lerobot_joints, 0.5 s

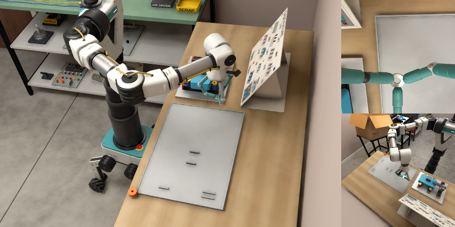R joints 93 32 -88 82 -90 92 -18, 585 -97 114, 1 0 -100, -40 -92 0, 16, tips 0 -14 167, 12 8 167, -13 7 167. Torso joints 359. Base. Camera 1021 -1274 1375, -34 60 -72, 91 40 -9
{"j1.pos": 92.8, "j2.pos": 32.5, "j3.pos": -88.3, "j4.pos": 81.5, "j5.pos": -90.4, "j6.pos": 92.3, "j7.pos": -17.6, "grip.pos": 9, "thumb_x.pos": 0.0, "thumb_y.pos": -13.7, "thumb_z.pos": 166.6, "index_x.pos": 11.8, "index_y.pos": 7.9, "index_z.pos": 167.0, "middle_x.pos": -13.1, "middle_y.pos": 6.6, "middle_z.pos": 167.4, "t1.pos": 359.2, "forward.pos": 0.0, "left.pos": 0.0, "turn_left.pos": 0.0}

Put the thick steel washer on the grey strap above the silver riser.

{"j1.pos": 92.8, "j2.pos": 21.1, "j3.pos": -88.2, "j4.pos": 86.3, "j5.pos": -89.8, "j6.pos": 92.2, "j7.pos": -1.4, "grip.pos": 0, "thumb_x.pos": 0.0, "thumb_y.pos": -7.5, "thumb_z.pos": 163.5, "index_x.pos": 4.7, "index_y.pos": 1.5, "index_z.pos": 162.9, "middle_x.pos": -3.1, "middle_y.pos": 3.6, "middle_z.pos": 162.3, "t1.pos": 358.8, "forward.pos": 0.1, "left.pos": -0.1, "turn_left.pos": 0.0}
